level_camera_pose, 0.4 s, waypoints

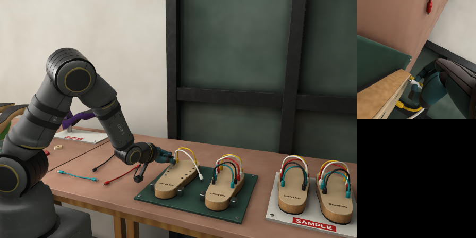R -11 401 948, 89 40 20, -22 0 98, 0, tips 13 30 90, 16 46 92, 5 37 53. Base. Camera 454, 0 26 97, 100 1 0
R497600487589540520478500598000t500500500i500500500m500500500 B500500500

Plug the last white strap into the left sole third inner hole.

R497604486589541520478500598000t506525480i506477478m500500499
